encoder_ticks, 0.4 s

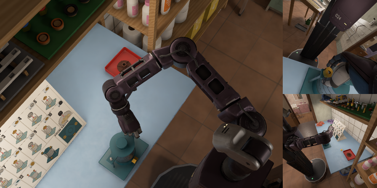R joints 100 21 -109 91 137 -79 -101, 394 -5 171, 0 0 -100, -94 35 0, 31, tips 13 17 105, 20 61 105, 5 62 106, -9 34 55, -18 33 50. Torso joints 681. Base. Camera 160 277 1305, 24 -33 -91, -81 -59 1
3187,2287,805,3085,3608,1148,896,31,13,17,105,20,61,105,5,62,106,-9,34,55,-18,33,50,681,0,0,2048

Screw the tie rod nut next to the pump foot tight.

3233,2270,738,3086,3661,1183,857,26,13,21,105,20,57,105,5,58,106,-9,34,55,-18,33,50,680,0,0,2048
